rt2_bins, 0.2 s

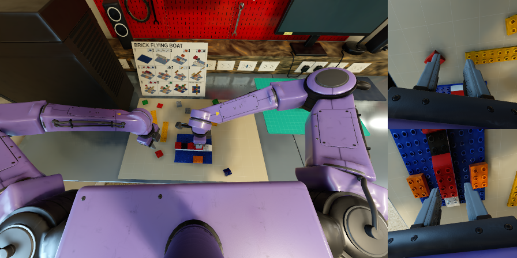R 344 -32 90, 0 0 -100, 100 -6 0, 40. L 349 186 80, 0 0 -100, 93 -36 0, 40. Base. Head -1 63. Camera 113 -1 684, 45 -1 -89, -2 -100 0

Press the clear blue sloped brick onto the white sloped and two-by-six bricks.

0 158 117 130 128 129 127 145 122 112 137 128 128 116 145 128 128 128 128 128
